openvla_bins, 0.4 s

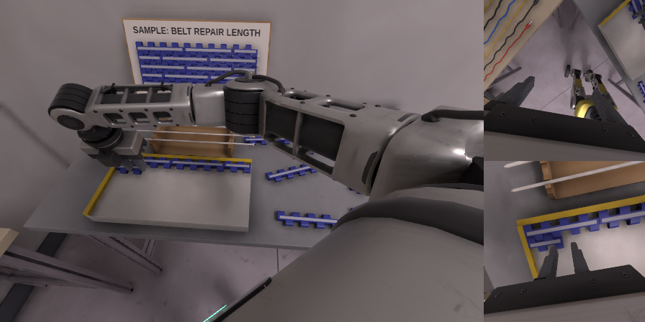R -275 12 516, 0 49 87, 100 2 -1, 26. L -376 101 63, 0 63 78, 85 -41 33, 110. Base. Head -32 51. Camera 483, 0 -63 -78

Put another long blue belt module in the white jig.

196 107 136 121 100 92 60 128 128 128 128 128 128 255 128 128 128 128 128
